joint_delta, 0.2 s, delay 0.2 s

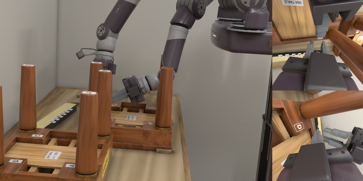R joints -52 78 29 54 52 -52 -103, 522 168 988, 89 14 -44, 44 -1 90, 0. L joints -11 74 -1 76 -30 34 -153, 558 154 1005, 6 28 -96, 16 95 28, 26. Torso joints 956. Base. Camera 355 1723 1391, 4 -97 -22, -100 -6 6

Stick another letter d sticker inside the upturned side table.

R510502501498488504506500 L495514493479509517493500 B478524501
